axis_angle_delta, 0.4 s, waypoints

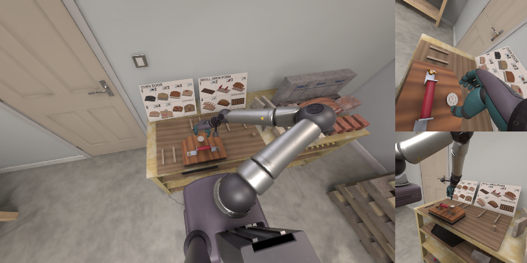R 462 18 952, 1 0 -100, 44 90 1, 58, tips 15 10 124, 21 83 126, 4 83 125, -13 83 122, -28 86 109. Base. Camera 12 138 1681, 55 -11 -83, -20 -98 0

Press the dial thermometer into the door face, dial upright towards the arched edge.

done
